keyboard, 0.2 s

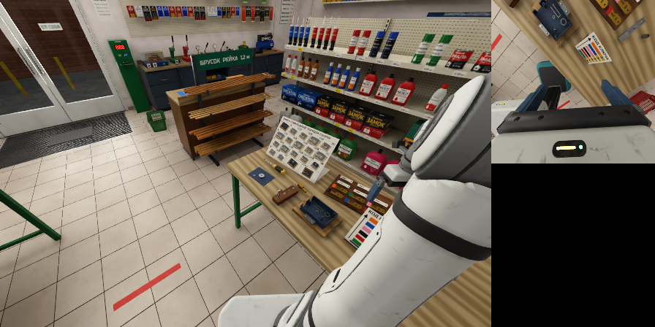R 453 448 367, -1 100 -1, 100 1 2, 110. Base. Camera 824, 0 64 77, 100 0 0

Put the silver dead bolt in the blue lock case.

B 47 -5 -5.0
